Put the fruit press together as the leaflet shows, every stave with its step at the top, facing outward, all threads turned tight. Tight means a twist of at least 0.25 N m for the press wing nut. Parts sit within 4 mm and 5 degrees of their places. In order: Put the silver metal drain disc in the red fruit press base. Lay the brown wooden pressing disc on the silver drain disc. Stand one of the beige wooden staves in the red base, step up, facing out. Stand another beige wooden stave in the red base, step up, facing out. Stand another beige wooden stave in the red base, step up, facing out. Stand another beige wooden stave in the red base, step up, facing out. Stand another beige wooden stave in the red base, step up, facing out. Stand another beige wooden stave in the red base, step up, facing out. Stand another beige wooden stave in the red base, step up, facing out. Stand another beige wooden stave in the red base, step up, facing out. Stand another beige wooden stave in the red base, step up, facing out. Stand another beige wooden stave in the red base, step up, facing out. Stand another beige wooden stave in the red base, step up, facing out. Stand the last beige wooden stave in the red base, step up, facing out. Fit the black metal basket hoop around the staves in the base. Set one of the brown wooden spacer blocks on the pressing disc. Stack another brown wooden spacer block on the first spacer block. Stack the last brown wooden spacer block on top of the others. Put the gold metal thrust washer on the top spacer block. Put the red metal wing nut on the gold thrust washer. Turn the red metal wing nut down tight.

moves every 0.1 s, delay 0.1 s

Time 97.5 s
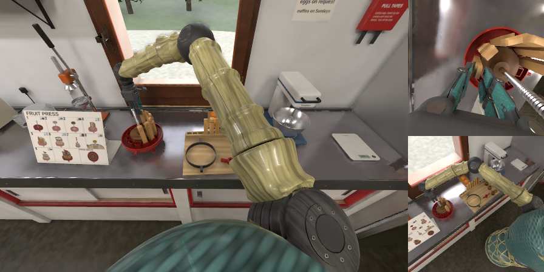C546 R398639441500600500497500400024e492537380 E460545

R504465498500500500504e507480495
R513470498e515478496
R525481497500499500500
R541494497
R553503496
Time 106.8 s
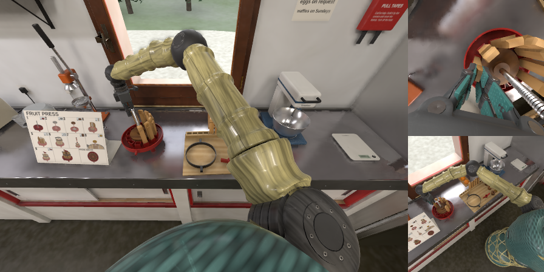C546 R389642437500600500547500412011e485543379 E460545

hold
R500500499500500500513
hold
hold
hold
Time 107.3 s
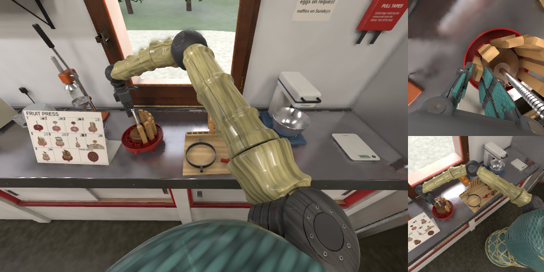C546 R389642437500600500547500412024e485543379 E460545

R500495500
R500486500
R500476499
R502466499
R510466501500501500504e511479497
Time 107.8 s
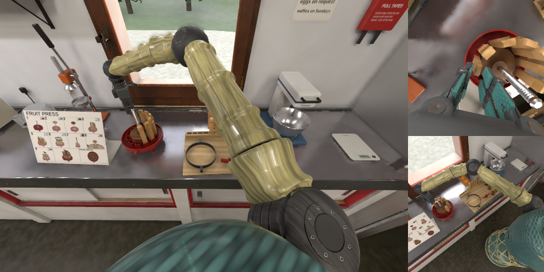C546 R389632437500600500547500412024e488538379 E460545

R523476504500503500500
R538488506500504500500
R551499508499506500500
R559505510499507500500
R560507509500507500500e548487506
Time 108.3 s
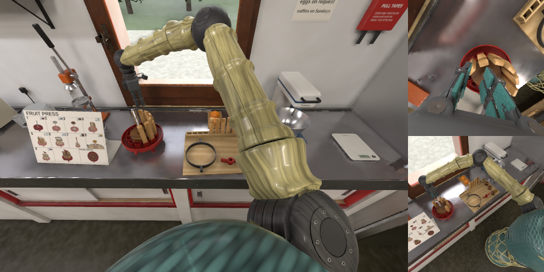C546 R411627440500600500539500408028e508528381 E460545

R559506508500507499500
R559505507500506499500
R560506505499506500500
R560506502499507500500
R560506500500507499500e547492496
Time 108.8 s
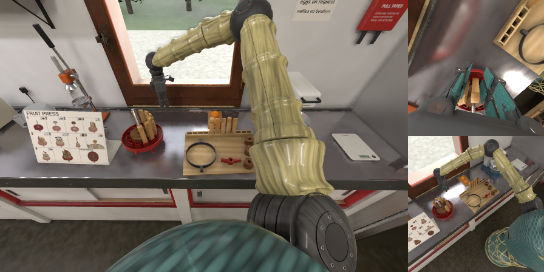C546 R445631443499600500527500404028e536524382 E460545

R558505496500507499500e547492494
R558505491500507499500e550495492
R559505488500507499500e551496490
R559506487499507500500e552498488
R559506487499507500500
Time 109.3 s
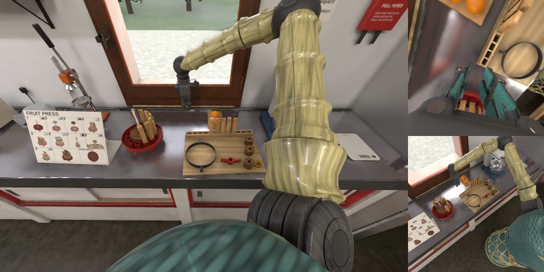C546 R477634438499600501514501401028e565521377 E460545

R558506487499507499500
R557505487500507499500
R547507488500505499500
R532510492499504499500
R516512497
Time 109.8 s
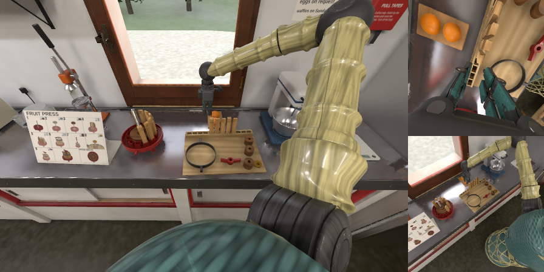C546 R504639432499600500503500400028e590525369 E460545

R505512499
R500509499
R500505499
R500502499
R500501500
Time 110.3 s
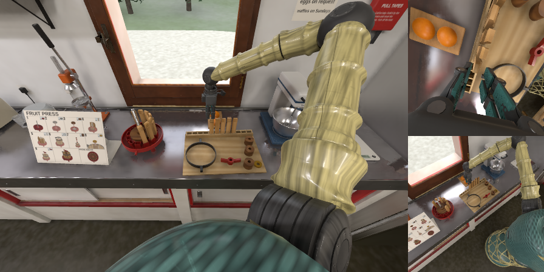C546 R506643432500600500502500400028e590526369 E460545

hold
hold
hold
hold
R499508499
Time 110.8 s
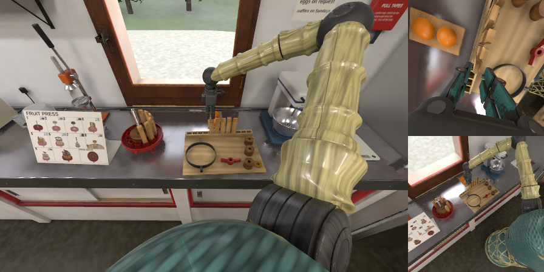C546 R506644432500600500502500400028e590527369 E460545

R499516500
R500518500
R500516500
R500510499
R499503499501500500500
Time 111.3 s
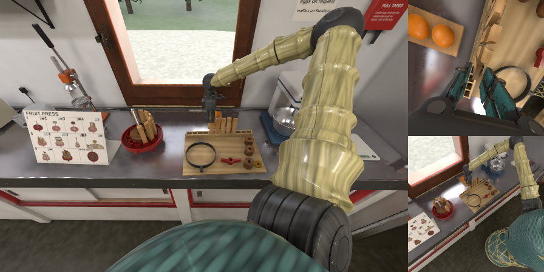C546 R506652432500600499502499400028e588530372 E460545

hold
hold
R500499499
R500499499500500500472
hold
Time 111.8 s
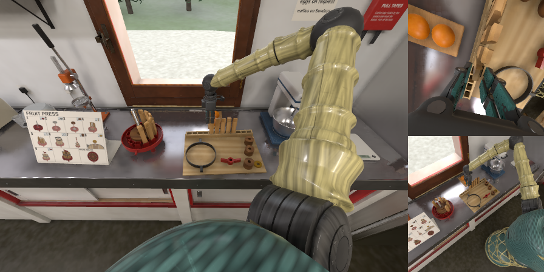C546 R506652432500600500502500400028e588529372 E460545

hold
hold
hold
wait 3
R500491499
R500482499
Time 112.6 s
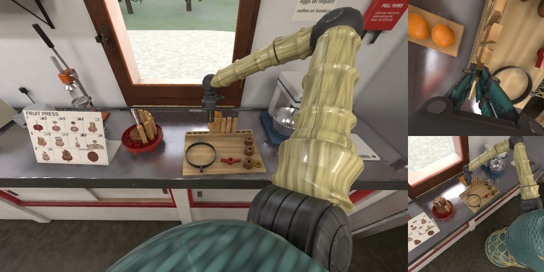C546 R506651432500600500502500400011e588529371 E460545

R499470499
R497462499e504484490
R490461497
R481464494
R467468490500501499500
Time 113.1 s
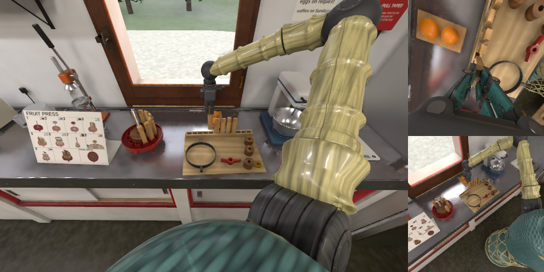C546 R502632431500600500503500400011e589521367 E460545

R456470487
R450471485
R449472484
R450472484500501501500
R450472485e462480499
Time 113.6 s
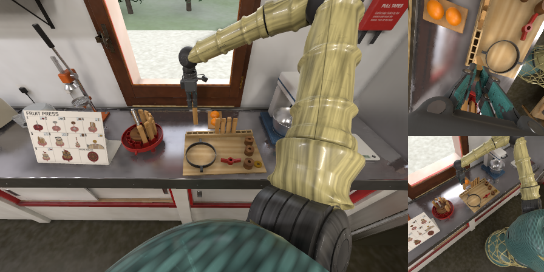C546 R476616423501600500501500400011e570509368 E460545

R449474485e460481498
R448475484500501500500e460484498
R448477484e460486498
R448480484e459487498
R447482484500501501500e458489497
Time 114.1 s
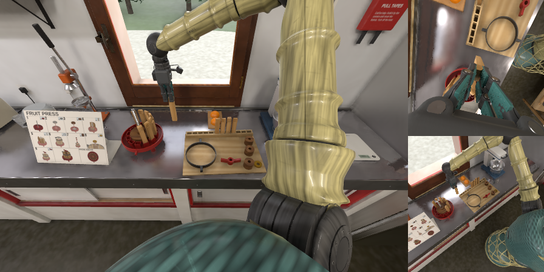C546 R447603415501600500500500400011e547500367 E460545

R446484484e457492496
R445485484e456494495
R445486483e455495494
R445486483500501501500
R446488483
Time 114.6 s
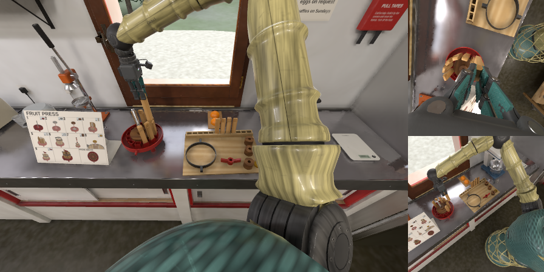C546 R417595406500600500498500400011e522497365 E460545

R452495486501501500500
R461504488501501500500
R474515492
R485524496e483508501
R494533498e488511504
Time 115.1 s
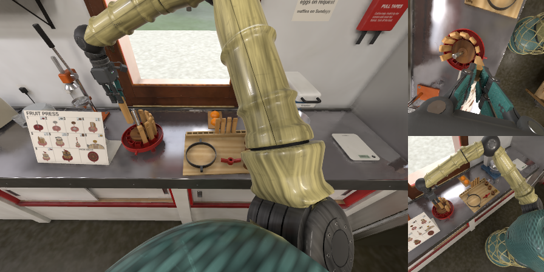C546 R398600401501600500497500400011e504500364 E460545

R498538499e491513507
R500542500e492515509
R501542500e492516509
R501541499e491516508
R500537499e491515507
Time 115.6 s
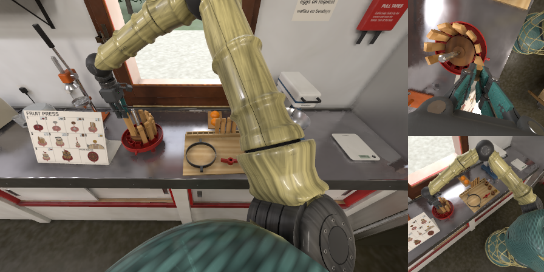C546 R397622401500600500497500400011e498509368 E460545

R500527499e493512505
R500516500e497507503
R501508500e498504502
R501504500e499502501
R500502499e500501500
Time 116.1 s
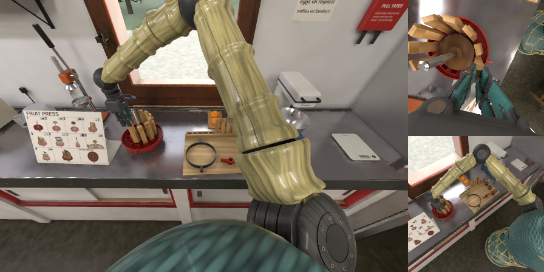C546 R397632401500600500497500400011e496513370 E460545

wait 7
R500500500
hold
hold
hold
R500503499
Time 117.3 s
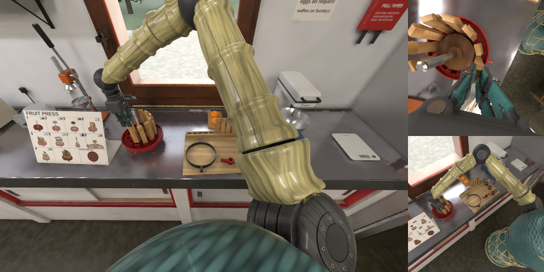C546 R397632401500600500497500400011e496513370 E460545

R499506499
R499508500
R499509500
R500512499
R500514499
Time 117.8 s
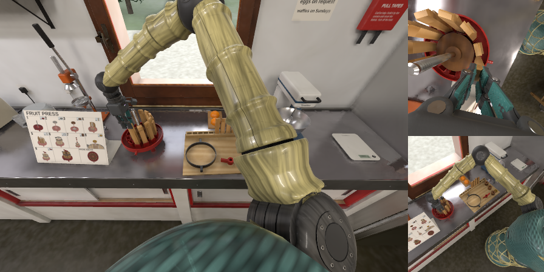C546 R397637401500600500497500400011e494516371 E460545

R500514499
R500511500
R500506500
R500502499
hold
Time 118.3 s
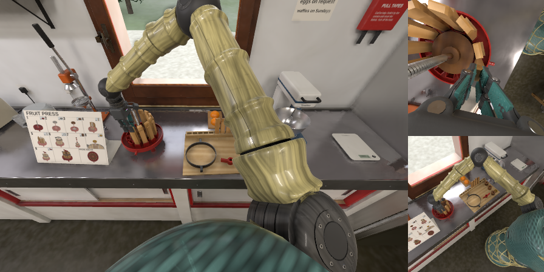C546 R397642401500600500497500400011e493518372 E460545

hold
R500501500499500500513
hold
R500500500
hold
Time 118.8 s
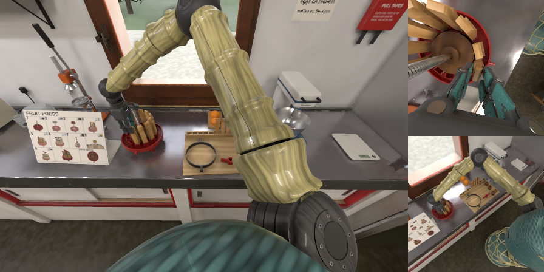C546 R397642401500600500497500400024e493519372 E460545

R499497499
R499490499e500492496
R500482500
R502471500
R505464501501500500504
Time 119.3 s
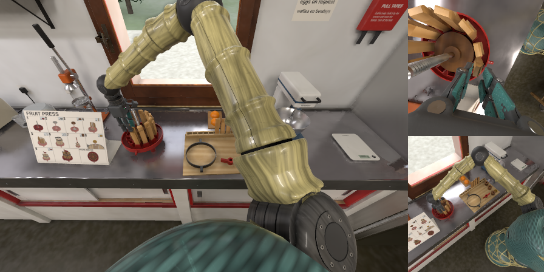C546 R397635401500600500497500400024e495514371 E460545

R517470504
R530483508
R545496512499499500500e539491505
R555503515
R560506515
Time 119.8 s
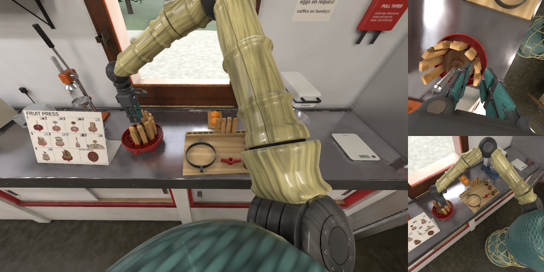C546 R416627406499600500498500400028e514508371 E460545

R560506515500499499500
R559506515e548499504
R559506515e548500502
R559506515500499499500e549503501
R559506515e549505499
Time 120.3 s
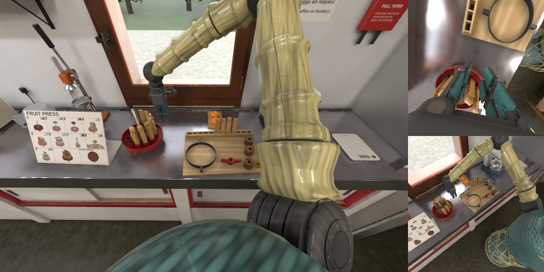C546 R450630414500600500499500400028e543508373 E460545

R559506516e549506498
R559506515500499499500e550507496
R559506515e549509495
R559506515e548511493
R559505516500499499500e548512491
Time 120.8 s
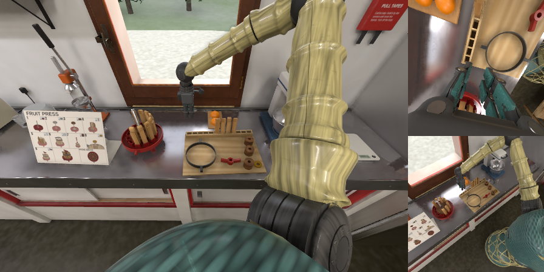C546 R483634422499600500501500400028e571513370 E460545

R559506516e547514490
R558506516e544515489
R554506514500500499500e540515488
R540508510e528512492
R525510507500499499500
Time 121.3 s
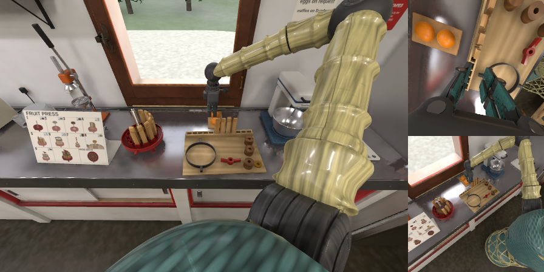C546 R512638429499600500502500400028e594522364 E460545

R511511504
R502512501
R499508499
R499503499
R500500499
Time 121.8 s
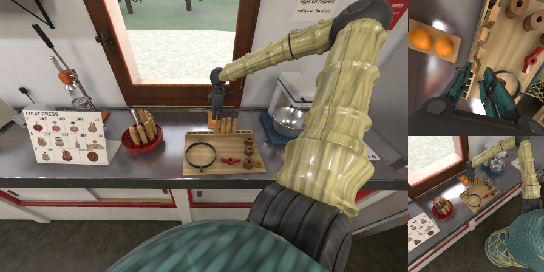C546 R515644430500600500503500400028e596524365 E460545

R500500500
hold
hold
hold
hold
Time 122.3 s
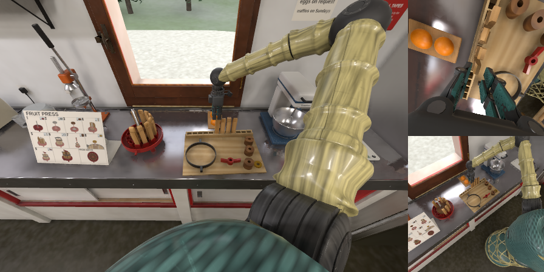C546 R515644430500600500503500400028e595525365 E460545

hold
hold
R500508499
R500516499
R500519499
R499516500
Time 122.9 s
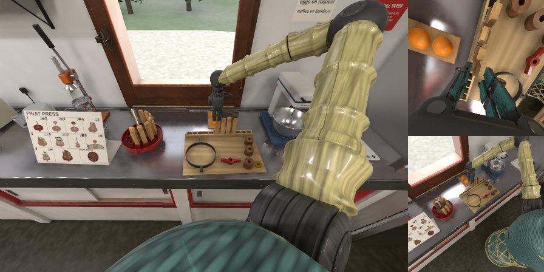C546 R515649430500600500503500400028e594527367 E460545

R499510499
hold
R500499499
R500499499500500500472
hold
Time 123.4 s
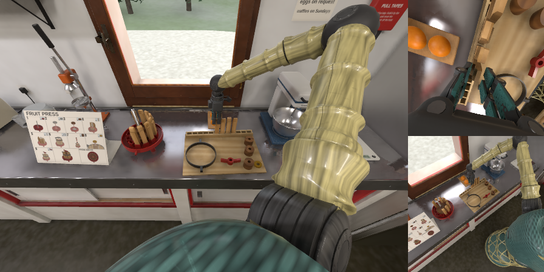C546 R515652430500600500503500400028e593528368 E460545

hold
hold
hold
hold
R500491500
R500480500
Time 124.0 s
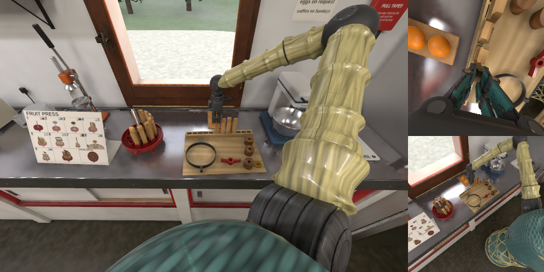C546 R515651430500600500503500400011e594527367 E460545

R499468499
R496461499
R487461500500498499500e495482493
R476465503500495499500e484482499
R461470506500492500500e472484506
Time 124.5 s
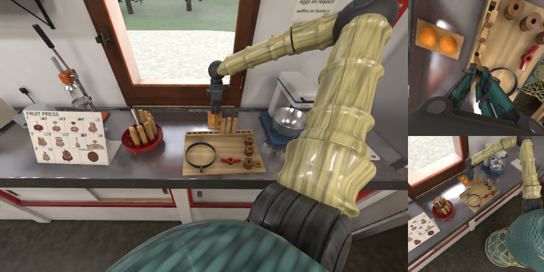C546 R510632431500600500506500400011e593520364 E460545

R450474507500490500500
R445475507500489500500
R444475507500488500500
R445475507500488501500
R445475507500488501500
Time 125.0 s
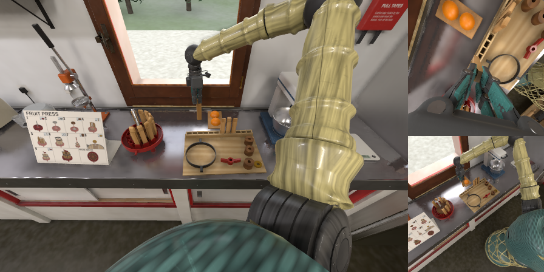C546 R481618436501600499527499404011e570513371 E460545

R445475507501488501500
R444476506501488500500e453493506
R443478504500488500500e452494505
R443479501500488500500e454497504
R443482498501488501500e455499503
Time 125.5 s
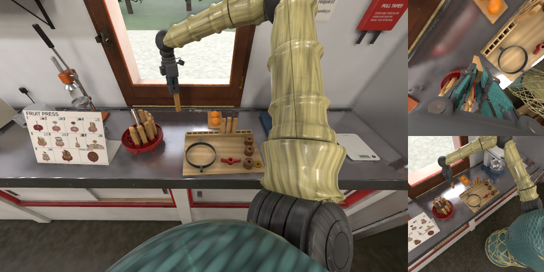C546 R450605439501600499549499413011e544511375 E460545

R443484495501488501500e455501501
R443485492501488501500e454502500
R442487490500488500500e454504499
R441488489500487500500e452505498
R441489488500487500500
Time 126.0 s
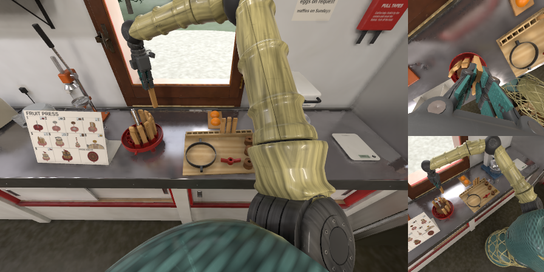C546 R418597435501600499568499427011e517512375 E460545

R441489488501488501500
R442490488501488501500
R447494488500488500500
R454501490500490500500e458514492
R467512493501493501500e470511494
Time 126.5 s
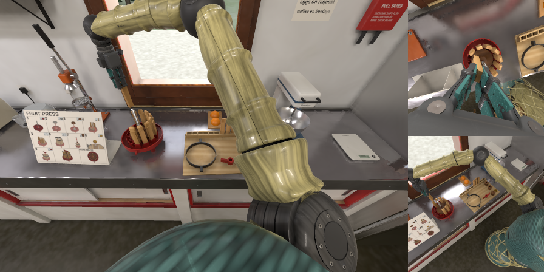C546 R388594430501600499583499444011e491519372 E460545

R480522496501496501500
R492532498500498501500
R498539500
R500543500
R500543500
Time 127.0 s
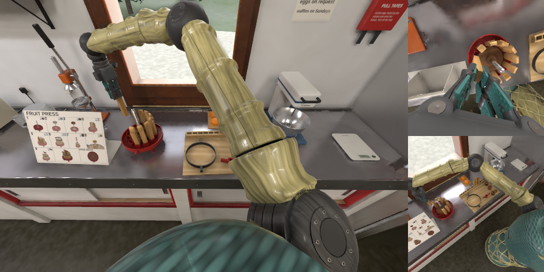C546 R382612429500600500585500447011e485528374 E460545

R500542499e496516505
R501539499
R501529499
R500517500
R500508499
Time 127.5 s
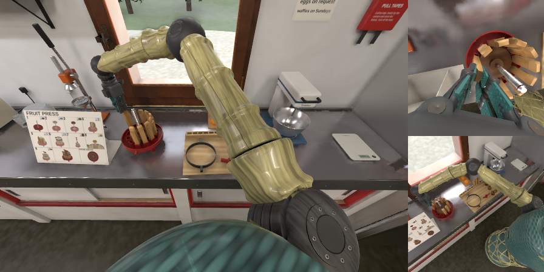C546 R382631429500600500585500447011e484536376 E460545

R500504499
hold
R500500500
R500500500
hold
hold
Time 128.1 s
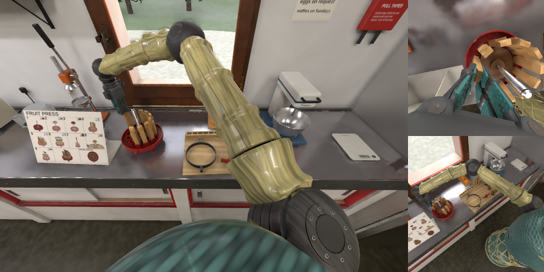C546 R382632429500600500585500447011e484537377 E460545

hold
R501502500
R502506500
R501508500
R500509500
R500511499
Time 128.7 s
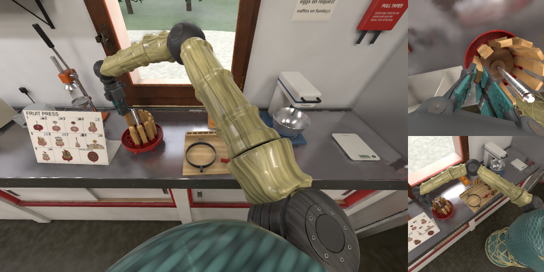C546 R383635429500600500585500447011e484538377 E460545

R500514499
R500514499
R500512499
R500506499
hold
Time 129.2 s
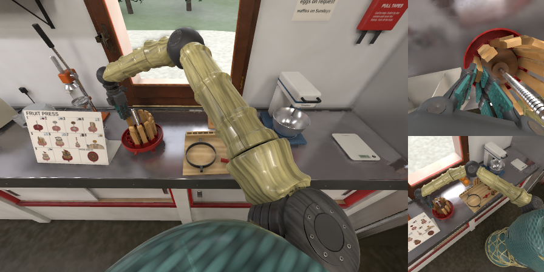C546 R383641429500600500585500447011e483541378 E460545

hold
R500500500500500500513
hold
hold
hold
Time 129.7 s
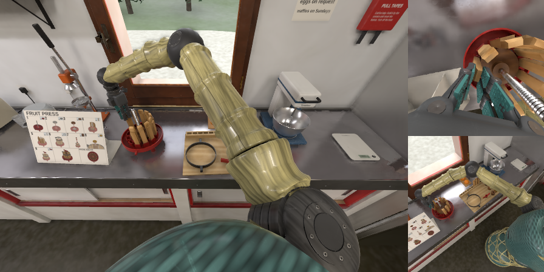C546 R383642429500600500585500447024e483542378 E460545

R500498499
R500491499
R500482499e500489497
R500469500e502483495
R500460499e504480495
